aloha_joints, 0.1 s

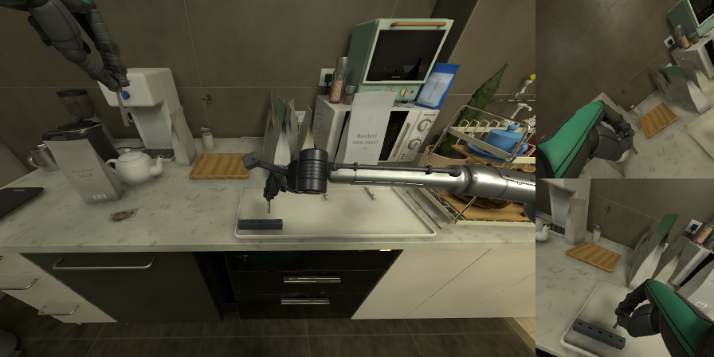R joints 100 40 -97 117 46 -65 97, 514 -4 143, 14 31 -94, 99 -4 13, 0, tips 15 41 124, 24 50 126, 6 53 125, -10 41 57, -21 40 52. L joints 108 66 -50 123 73 -96 50, 441 232 438, 37 1 -93, -93 0 -37, 0, tips 15 -39 124, 24 -51 126, 6 -52 125, -10 -42 56, -22 -42 51. Torso joints 263. Base. Head 0 30. Camera 137 0 473, 81 0 -58, 0 -100 0
[1.876, 1.153, -0.869, 2.154, 1.273, -1.677, 0.870, 0.00, 0.015, -0.039, 0.124, 0.024, -0.051, 0.126, 0.006, -0.052, 0.125, -0.010, -0.042, 0.056, -0.022, -0.042, 0.051, 1.744, 0.696, -1.684, 2.047, 0.799, -1.130, 1.698, 0.00, 0.015, 0.041, 0.124, 0.024, 0.050, 0.126, 0.006, 0.053, 0.125, -0.010, 0.041, 0.057, -0.021, 0.040, 0.052, 0.263, 0.000, 0.000, 0.000, 0.001, 0.519]

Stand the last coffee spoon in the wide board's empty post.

[1.876, 1.153, -0.869, 2.155, 1.273, -1.677, 0.870, 0.00, 0.017, -0.054, 0.118, 0.022, -0.043, 0.122, 0.005, -0.045, 0.121, -0.011, -0.042, 0.056, -0.021, -0.042, 0.051, 1.858, 0.728, -1.640, 2.075, 0.938, -1.179, 1.634, 0.00, 0.017, 0.057, 0.117, 0.021, 0.041, 0.122, 0.005, 0.045, 0.121, -0.010, 0.042, 0.056, -0.021, 0.041, 0.051, 0.263, 0.000, 0.000, 0.000, 0.002, 0.521]
